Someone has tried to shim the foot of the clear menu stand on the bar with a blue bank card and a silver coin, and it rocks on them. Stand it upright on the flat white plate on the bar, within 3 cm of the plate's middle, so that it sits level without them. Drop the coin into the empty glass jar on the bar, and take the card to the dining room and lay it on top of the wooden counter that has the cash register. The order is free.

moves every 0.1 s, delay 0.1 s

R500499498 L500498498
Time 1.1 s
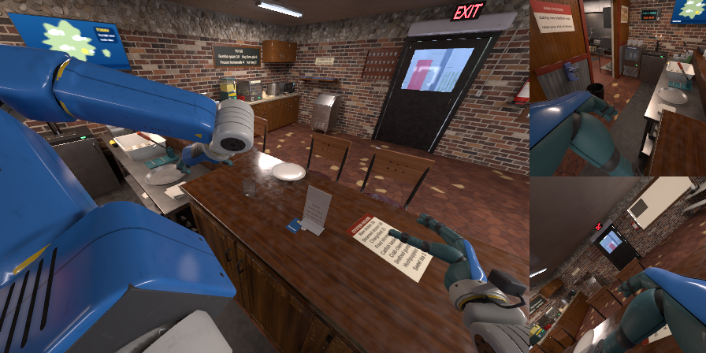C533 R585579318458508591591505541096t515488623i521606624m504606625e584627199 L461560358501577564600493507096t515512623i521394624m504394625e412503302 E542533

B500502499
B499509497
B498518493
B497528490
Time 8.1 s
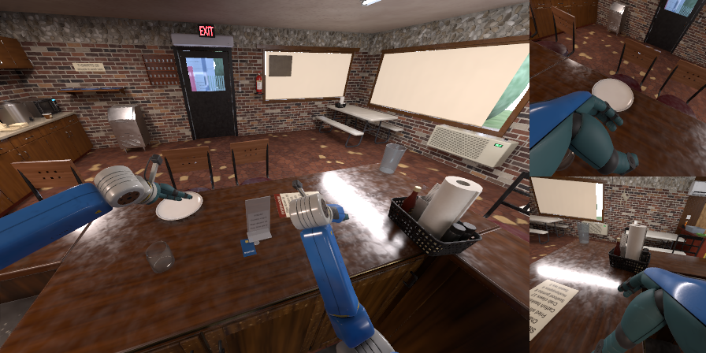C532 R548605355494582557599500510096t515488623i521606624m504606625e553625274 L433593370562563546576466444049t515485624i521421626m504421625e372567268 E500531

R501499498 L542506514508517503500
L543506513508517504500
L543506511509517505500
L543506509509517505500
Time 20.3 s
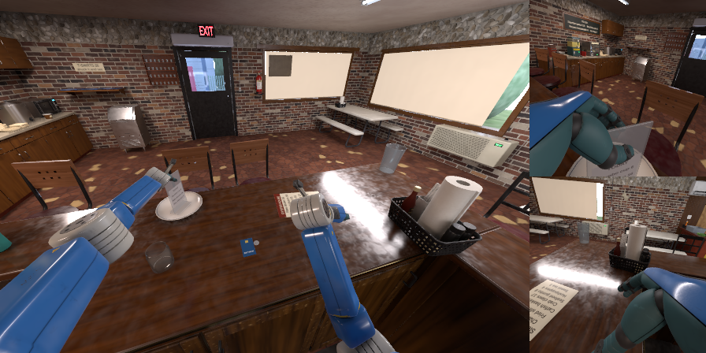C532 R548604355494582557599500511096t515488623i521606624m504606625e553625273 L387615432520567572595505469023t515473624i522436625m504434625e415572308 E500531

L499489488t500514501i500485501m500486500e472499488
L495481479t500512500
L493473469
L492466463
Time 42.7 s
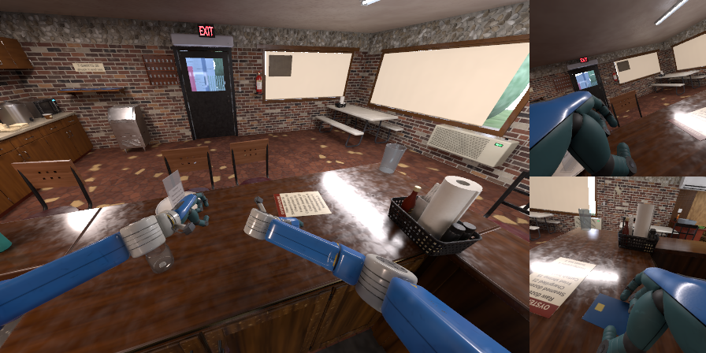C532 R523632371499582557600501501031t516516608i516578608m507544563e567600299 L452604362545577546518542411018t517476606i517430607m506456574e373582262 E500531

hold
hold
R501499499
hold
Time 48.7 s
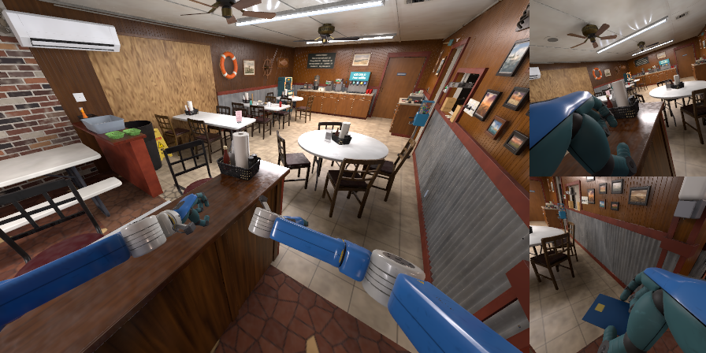C532 R526631371500582557600500500031t516516608i516578608m507545562e571598300 L453605362545577546518542411018t517476606i517430607m506456574e374582262 E500531

B528498429
B526498434
B525498437
B523498442
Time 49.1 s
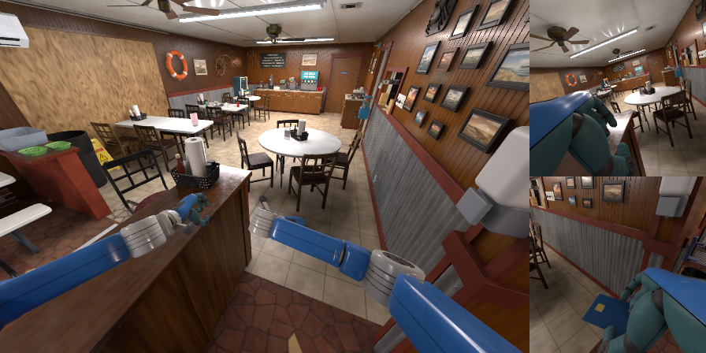C532 R526632371500582557600500500031t516516608i516578608m507545562e570598300 L452605362545577545518542411018t517476606i517430607m506456574e373582261 E500531

B521499447
B518499454
B516499460
B514499465
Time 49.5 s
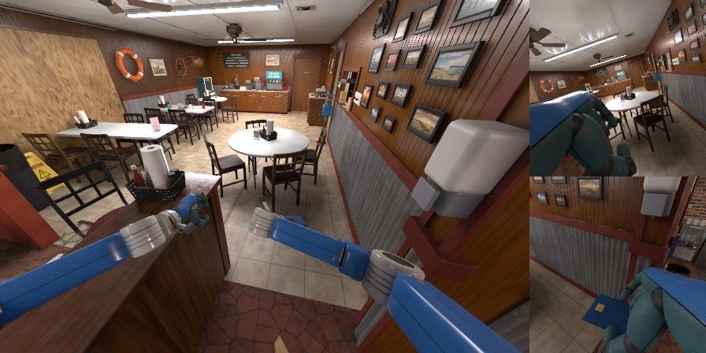C532 R525632371500582557600500500031t516516608i516578608m507545562e570598300 L452605362545577545518542411018t517476606i517430607m506456574e373582261 E500531

B511500472
B509500478
B506500485
B503500492
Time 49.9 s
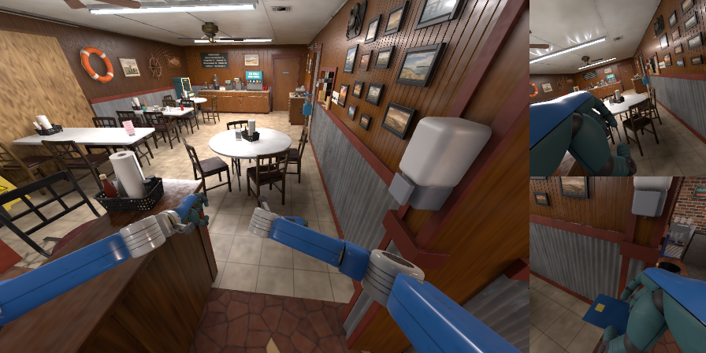C532 R525631371500582557600500500031t515516608i516578608m507545562e569598300 L452605362545577546518542411018t517476606i517430607m506456574e373582261 E500531

hold
hold
hold
Le505515498
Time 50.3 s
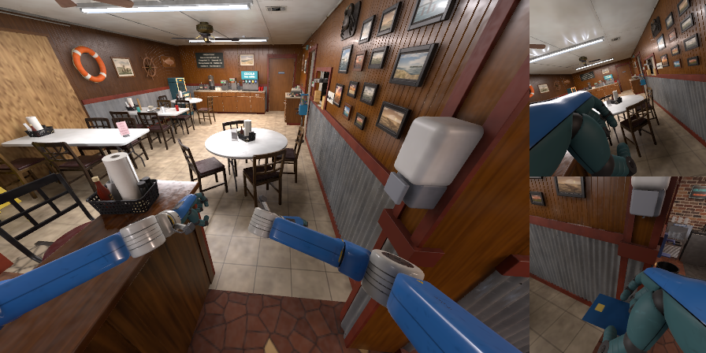C532 R525631371500582557600500500031t515516608i516578608m507545562e570598300 L452604362545577546518542411018t517476606i517430607m506456574e373582261 E500531

Le511530495
Le516541493
Le520543493
Le524543493
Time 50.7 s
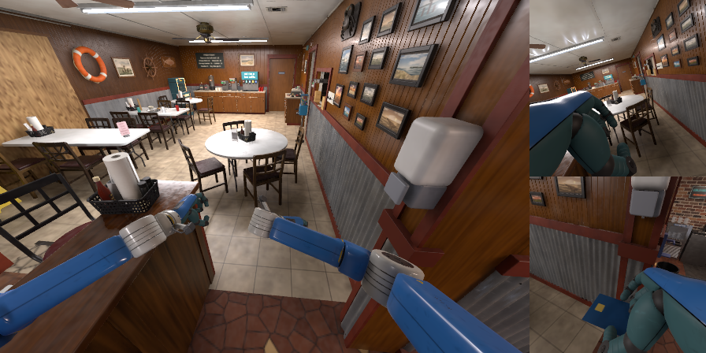C532 R525631371500582557600500500031t515516608i516578608m507545562e570598301 L452605362545577545518542411018t517476606i517430607m506456574e376591260 E500531

Le528543494
Le532542495
Le536541496
Le540538497
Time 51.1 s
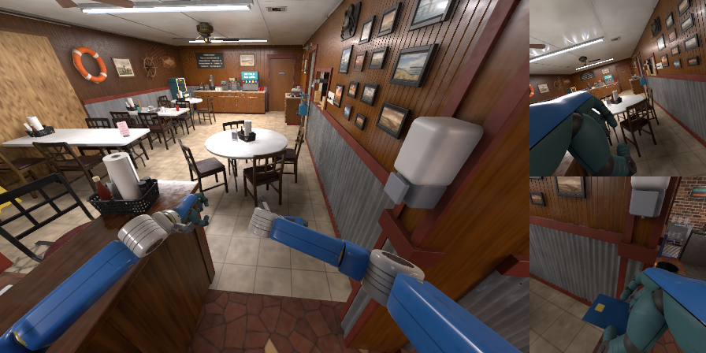C532 R525631371500582557600500500031t515516608i516578608m507545562e570598301 L452604362545577545518542411018t517476606i517430607m506456574e387608257 E500531

Le544536498
Le547533499
Le551530501
Le553525502
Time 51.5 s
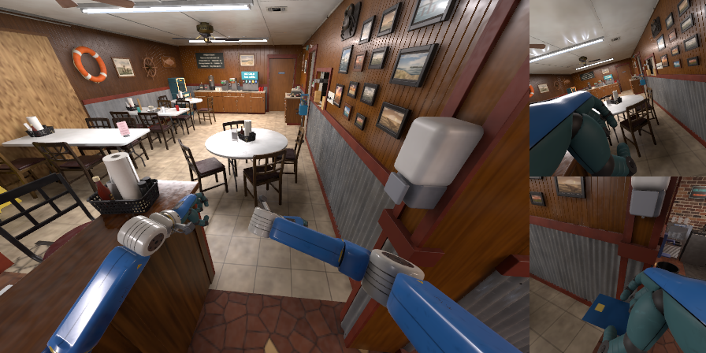C532 R525631371500582557600500499031t515516608i516578608m507545562e570598301 L452604362545577545518542411018t517476606i517430607m506456574e403623255 E500531

Le556521504
Le557516505
Le558511507
Le556506508
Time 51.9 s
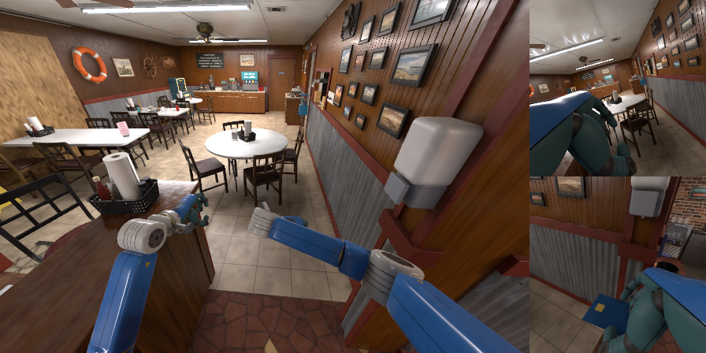C532 R525631371500582557600500499031t515516608i516578608m507545562e570598301 L452605362545577545518542411018t517476606i517430607m506456574e425632255 E500531

Le538502506
hold
hold
hold
